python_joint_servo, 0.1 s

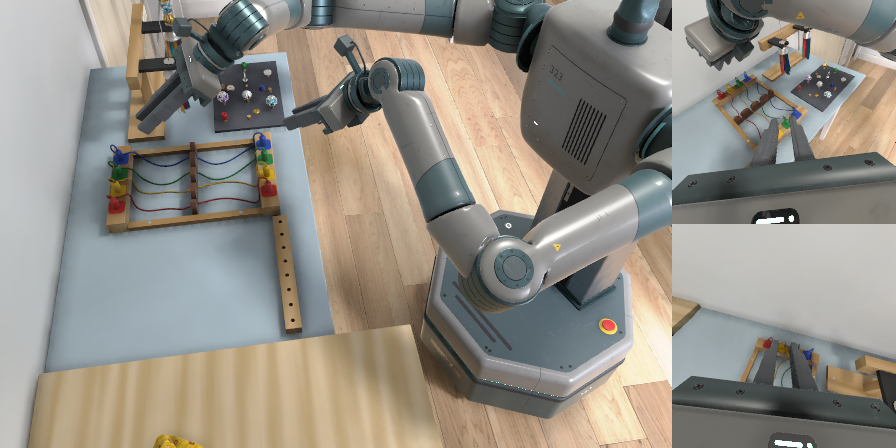R joints 85 46 -63 92 -135 83 51, 831 -378 949, 76 -17 -63, -22 -97 0, 21. L joints 85 3 -66 102 -119 73 34, 585 -253 941, 36 -68 -64, -88 -47 0, 21. Torso joints 478. Base. Camera 981 554 1723, -33 -54 -77, -86 51 1
right.servo_j([1.482, 0.800, -1.092, 1.610, -2.350, 1.445, 0.897])
right.gripper.move(0.021)
left.servo_j([1.481, 0.047, -1.144, 1.784, -2.075, 1.275, 0.597])
left.gripper.move(0.021)
torso.move(0.478)
base.move(0.000, 0.000, 0.000)

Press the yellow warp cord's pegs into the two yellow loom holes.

left.servo_j([1.494, 0.053, -1.132, 1.793, -2.056, 1.288, 0.600])
